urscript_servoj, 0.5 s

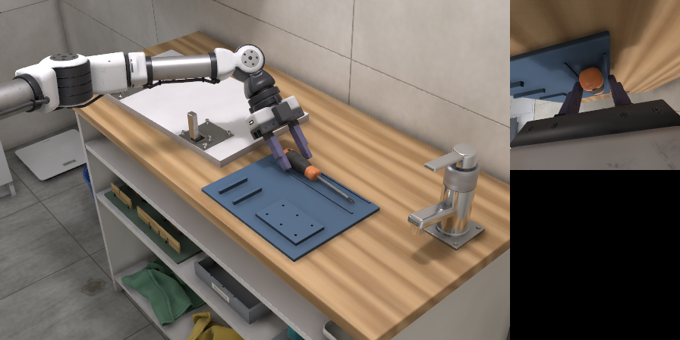R joints -45 80 88 51 58 70 75, 923 80 29, 22 -64 -73, 95 32 0, 48. Torso joints 609. Camera 481 -944 778, 27 78 -57, 94 -35 -4
servoj([-0.7900, 1.3997, 1.5419, 0.8941, 1.0054, 1.2177, 1.3003])
rq_move(145)
set_torso([0.609])

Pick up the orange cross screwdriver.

servoj([-0.7897, 1.3987, 1.5424, 0.8934, 1.0062, 1.2170, 1.3010])
rq_move(148)
